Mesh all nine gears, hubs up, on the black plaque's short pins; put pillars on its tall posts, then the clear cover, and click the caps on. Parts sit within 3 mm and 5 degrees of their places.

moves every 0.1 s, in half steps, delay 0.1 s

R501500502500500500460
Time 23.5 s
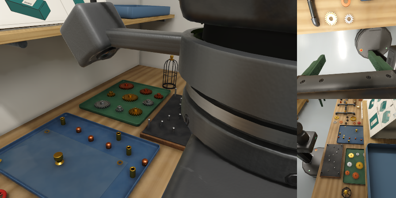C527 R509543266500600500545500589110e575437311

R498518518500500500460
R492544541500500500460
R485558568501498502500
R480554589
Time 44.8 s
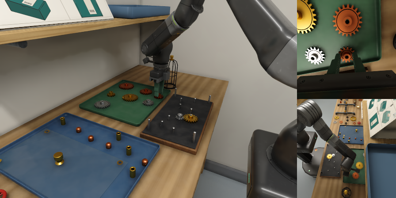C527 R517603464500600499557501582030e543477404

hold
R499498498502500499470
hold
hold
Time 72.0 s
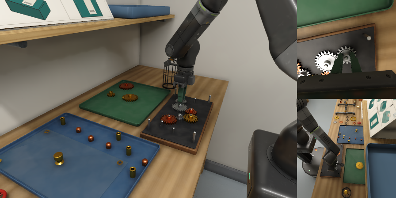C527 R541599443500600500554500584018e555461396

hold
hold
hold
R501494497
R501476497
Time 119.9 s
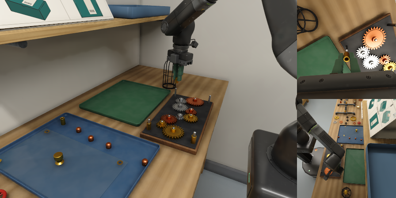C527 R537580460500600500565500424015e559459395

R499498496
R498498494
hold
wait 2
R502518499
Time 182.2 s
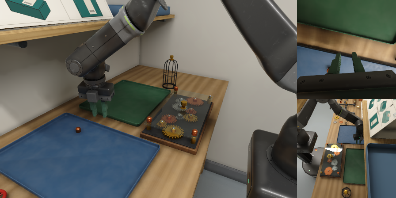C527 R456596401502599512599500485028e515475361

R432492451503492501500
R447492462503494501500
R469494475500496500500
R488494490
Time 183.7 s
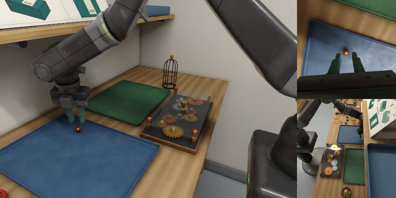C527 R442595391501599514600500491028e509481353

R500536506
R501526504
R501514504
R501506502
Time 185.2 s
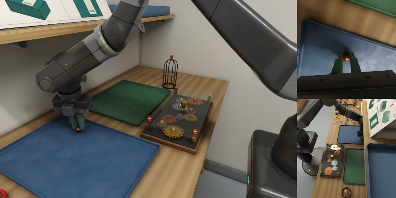C527 R441602393502599514600500491016e506486354

R528460511
R553470521
R577484529
R589496532
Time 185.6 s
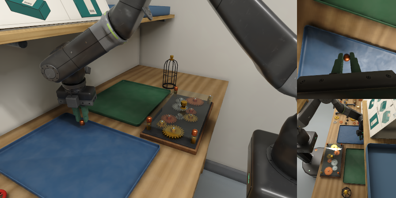C527 R447595395501599514600500491016e511479355

R598496538
R602488538
R602478538
R602470538
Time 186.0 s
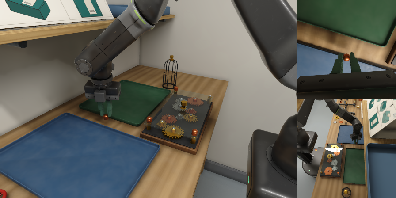C527 R467594403501599513600500491016e520468360

R602468538
R602468538
R602470538
R602472538
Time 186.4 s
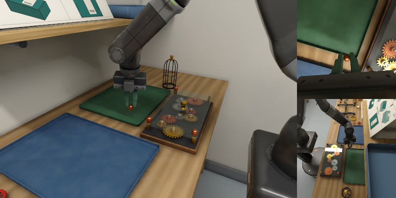C527 R490587411501599513600500491016e534458365

R602478538
R602484538
R602490538
R602494538502500499500
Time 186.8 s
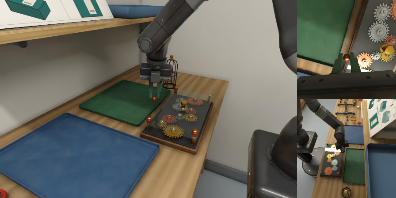C527 R512583420501599513600500491016e547451369

R602496538
R602496538
R601498536
R601498536
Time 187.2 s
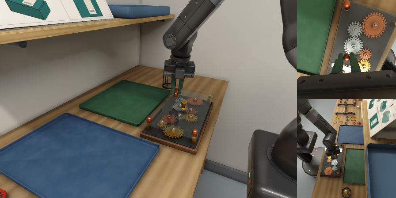C527 R534582429501599514600500492016e558448374

R602498538
R601498536
R597498536
R589498532
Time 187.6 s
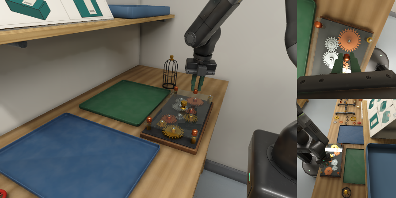C527 R559582438501599514600500492016e571446381

R572498526
R552498519
R527498509
hold
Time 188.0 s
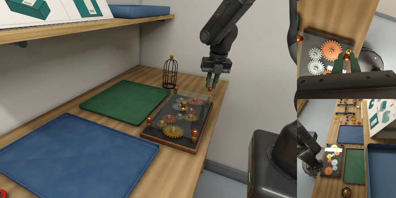C527 R572582443501599514600500492016e576446384

hold
hold
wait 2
R499498496
R496498495
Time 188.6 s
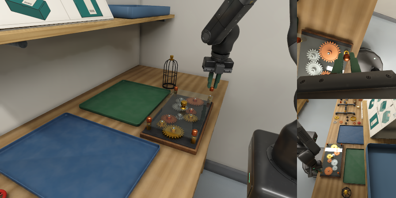C527 R573582444501599514600500491016e576446385

hold
hold
hold
R501516497
R499532498
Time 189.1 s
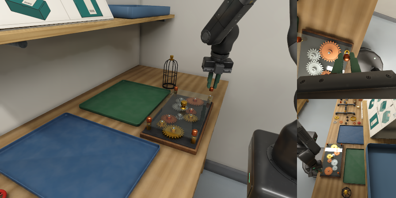C527 R573582443501599514600500491016e576447385

R500532500
R499522498
R501514497
R499510498
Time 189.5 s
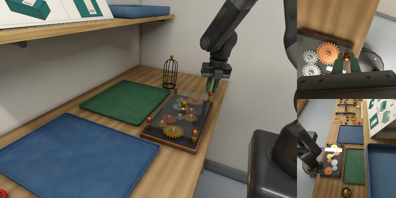C527 R573588443501599514600500491016e574450389

hold
hold
hold
R501508497
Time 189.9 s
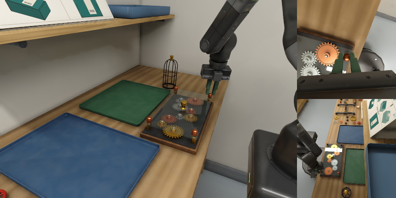C527 R573589443501599514600500492016e573450390

R499514498
R499520498
R499522498
R500526500
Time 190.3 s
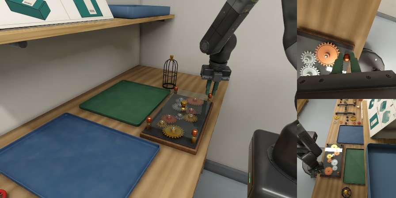C527 R573590443501599514600500492017e573451391

R500526500
hold
hold
hold
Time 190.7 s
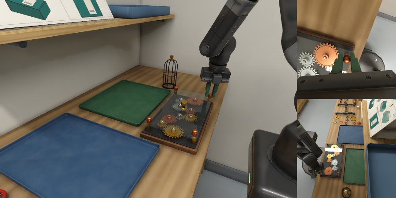C527 R573593443501599514600500492017e573452393

hold
R499504498
R499498496
hold
R500496496
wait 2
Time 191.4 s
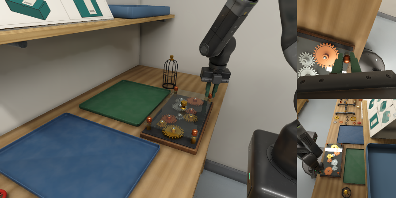C527 R573593443501599514600500492017e573452393

hold
R499496496500500500511
hold
hold
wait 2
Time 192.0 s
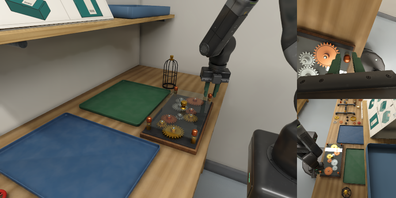C527 R572592443501599514600500492028e572452393

R502500499
R501482497
R501450497
R503422486
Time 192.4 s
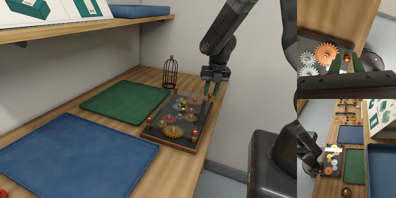C527 R573587443501599514600500492028e574449389

R509408467
R511408455
R510416453
R507440467
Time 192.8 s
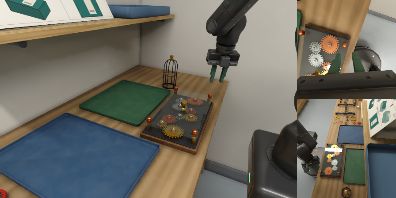C527 R574570436501599514600500492028e580441374

R504472483
hold
hold
hold
